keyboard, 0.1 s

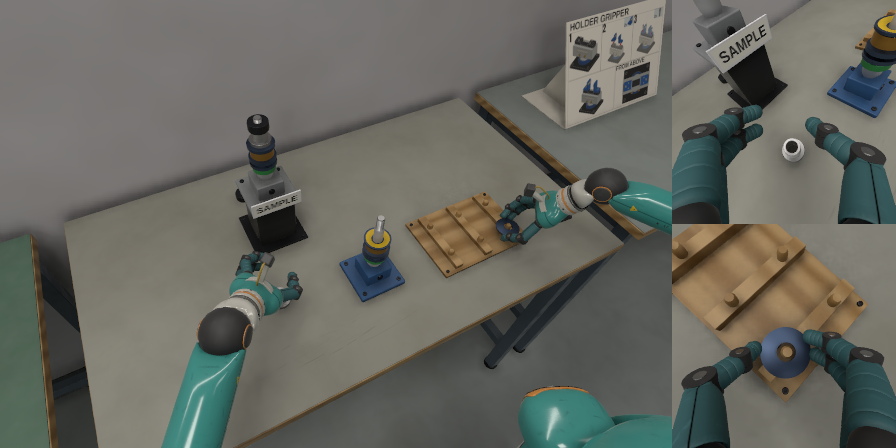R 434 794 635, -47 85 24, 30 -10 95, 47, tips 0 -32 145, 12 28 146, -12 35 147. L -96 697 439, 19 57 80, 91 21 -36, 46, tips 0 32 145, 12 -31 146, -12 -31 147. Base. Camera 824, 2 78 62, 100 -3 0

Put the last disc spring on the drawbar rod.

R> a1 r8 x17
